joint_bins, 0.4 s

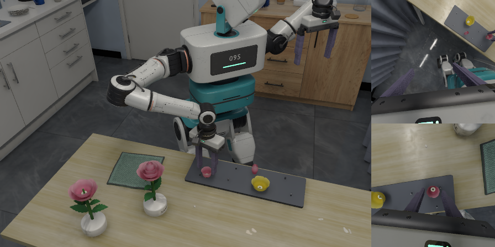R joints 103 51 -120 128 -95 69 -47, 346 -206 59, 0 0 -100, -85 -53 0, 56. L joints 0 127 42 118 -37 101 -132, 271 272 398, 0 0 -100, 0 -100 0, 128. Torso joints 312. Base. Camera 1239 -588 994, -76 26 -59, 35 94 -4

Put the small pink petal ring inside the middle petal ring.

125 127 127 127 124 126 129 111 128 128 128 128 128 128 128 255 128 128 128 128
